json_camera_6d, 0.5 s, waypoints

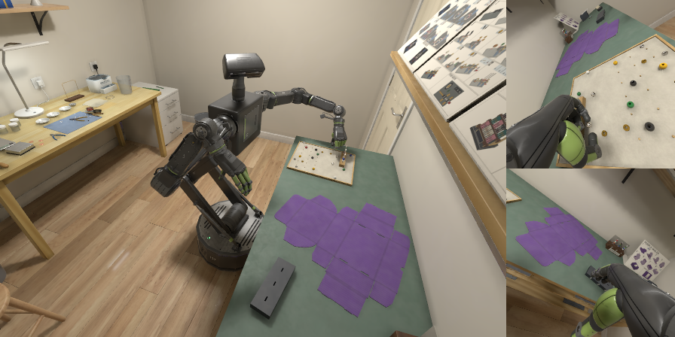R -67 54 895, -6 80 60, 89 31 -32, 96, tips 15 -12 123, 21 106 124, 4 106 125, -13 107 122, -28 104 102. L 493 -124 1515, -5 80 60, 0 -60 80, 12, tips 18 -28 106, 17 -66 108, 6 -44 74, -10 -40 66, -21 -39 60. Base. Camera 835, 6 -80 -60
{"right": {"position": [-0.067, 0.054, 0.895], "rotation": [0.447, -0.517, 0.730, 0.892, 0.315, -0.323], "gripper": 0.096, "thumb": [0.015, -0.012, 0.123], "index": [0.021, 0.106, 0.124], "middle": [0.004, 0.106, 0.125], "ring": [-0.013, 0.107, 0.122], "little": [-0.028, 0.104, 0.102]}, "left": {"position": [0.493, -0.124, 1.515], "rotation": [-0.999, -0.044, -0.030, 0.003, -0.600, 0.800], "gripper": 0.012, "thumb": [0.018, -0.028, 0.106], "index": [0.017, -0.066, 0.108], "middle": [0.006, -0.044, 0.074], "ring": [-0.010, -0.040, 0.066], "little": [-0.021, -0.039, 0.060]}, "base": [0.000, 0.000, 0.000]}

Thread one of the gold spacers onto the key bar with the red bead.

{"right": {"position": [-0.067, 0.054, 0.894], "rotation": [0.447, -0.517, 0.731, 0.893, 0.314, -0.323], "gripper": 0.096, "thumb": [0.015, -0.012, 0.123], "index": [0.021, 0.106, 0.124], "middle": [0.004, 0.106, 0.125], "ring": [-0.013, 0.107, 0.122], "little": [-0.028, 0.104, 0.102]}, "left": {"position": [0.489, -0.119, 1.524], "rotation": [-0.998, -0.065, -0.005, 0.035, -0.599, 0.800], "gripper": 0.012, "thumb": [0.018, -0.028, 0.106], "index": [0.017, -0.066, 0.108], "middle": [0.006, -0.044, 0.074], "ring": [-0.010, -0.040, 0.066], "little": [-0.022, -0.039, 0.060]}, "base": [0.000, 0.000, 0.000]}
